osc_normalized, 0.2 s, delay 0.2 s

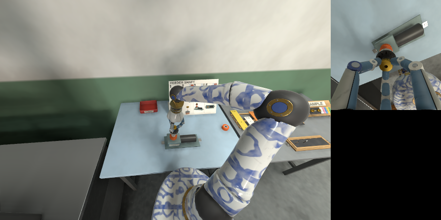R 426 104 188, 0 1 -100, -80 -60 0, 25, tips 0 -20 145, 18 10 145, -18 10 146. Base. Camera 22 153 744, 70 1 -71, 1 -100 0

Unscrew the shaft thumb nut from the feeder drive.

[-0.002, 0.002, -0.007, -0.002, -0.001, -0.010, 0.83, 0.000, -0.107, 0.050, 0.125, 0.081, 0.075, -0.138, 0.069, 0.075, 0.000, 0.000, 0.000]
